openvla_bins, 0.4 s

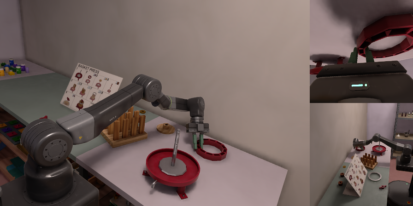R 224 226 1152, 0 98 -21, 98 4 20, 22. Base. Camera 643, 11 -92 -38

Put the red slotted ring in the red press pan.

132 85 109 127 132 130 1 128 128 128
